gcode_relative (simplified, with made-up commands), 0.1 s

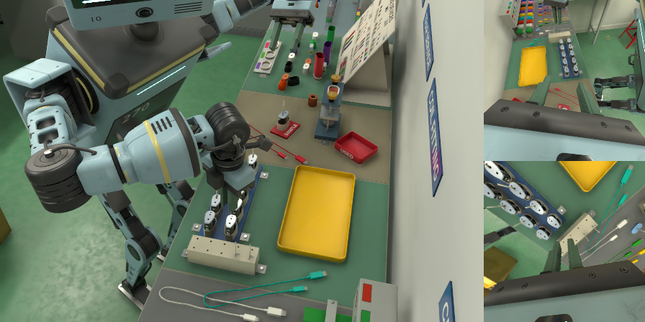R 528 -156 959, -1 0 -100, 99 -16 -1, 14. L 364 263 1093, 24 -76 -61, -97 -14 -20, 50. Base. Camera 991 -685 1720, -46 57 -67, 78 63 0

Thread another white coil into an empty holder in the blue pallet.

T1 G91 G1 X11.9 Y-8.6 Z-2.7 A-0.2 B-0.2 C7.0 S14.1
